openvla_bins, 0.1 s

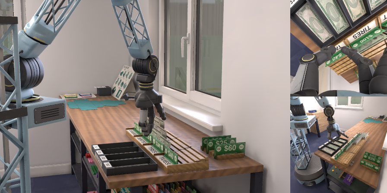R 12 137 1641, 4 96 27, 34 -27 90, 13, tips 0 -19 176, 30 125 157, 0 17 178, -30 125 157. Base. Camera 539, 0 -99 -15

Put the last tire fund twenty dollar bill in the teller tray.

134 126 140 123 148 134 21 128 128 128 128 128 128 128 128 128 128 128 128 128 128 128
